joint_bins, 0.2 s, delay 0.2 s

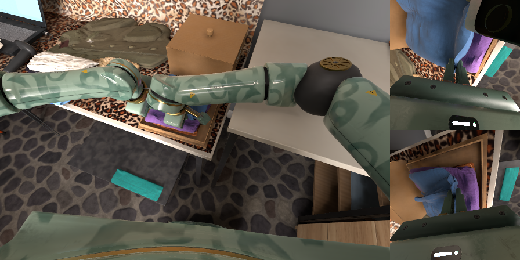R joints 88 -4 -102 84 -157 102 166, 494 68 84, 39 -9 -92, -89 21 -40, 7. L joints 78 47 -89 112 72 -80 -9, 525 180 84, 39 -10 -91, -89 21 -41, 7. Torso joints 261. Base. Head 5 60. Camera 165 6 558, 50 4 -87, 9 -100 0

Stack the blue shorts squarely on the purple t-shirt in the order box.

128 128 128 128 128 128 128 71 128 128 128 128 128 128 128 70 128 128 128 128 128 128
